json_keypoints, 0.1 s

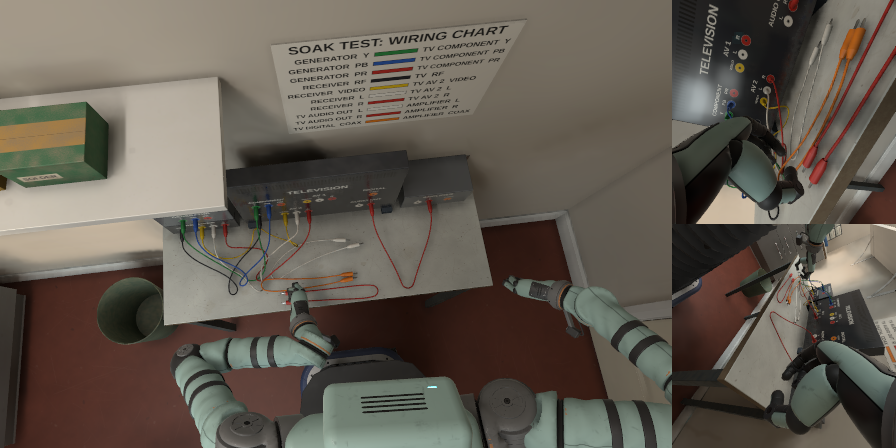R 344 -405 124, 39 -12 -91, 29 96 0, 8, tips 15 24 90, 15 54 92, 5 36 62. L 370 162 46, 21 40 -89, -98 6 -21, 8, tips 15 -24 91, 14 -55 92, 6 -36 62. Base. Camera 226 63 1218, 28 -3 -96, -11 -99 0
{"right": {"points": [297.3, -391.3, 233.4, 340.2, -418.8, 123.9, 348.3, -391.8, 123.9], "thumb": [14.8, 24.4, 90.2], "index": [14.8, 54.3, 91.6], "middle": [5.4, 36.1, 62.2]}, "left": {"points": [344.4, 114.5, 153.3, 356.2, 162.9, 43.2, 384.0, 161.2, 49.1], "thumb": [14.7, -24.3, 90.8], "index": [14.5, -54.6, 91.8], "middle": [5.7, -36.2, 62.0]}, "base": [0.0, 0.0, 0.000]}

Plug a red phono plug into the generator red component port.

{"right": {"points": [297.2, -391.2, 233.5, 340.0, -418.8, 123.9, 348.2, -391.7, 124.0], "thumb": [14.7, 24.3, 90.2], "index": [14.8, 54.3, 91.1], "middle": [5.4, 36.1, 62.3]}, "left": {"points": [344.6, 115.8, 143.0, 356.4, 164.2, 32.9, 384.1, 162.5, 38.8], "thumb": [14.6, -24.4, 90.8], "index": [14.2, -54.6, 91.8], "middle": [5.7, -36.3, 62.1]}, "base": [0.0, 0.2, 0.000]}
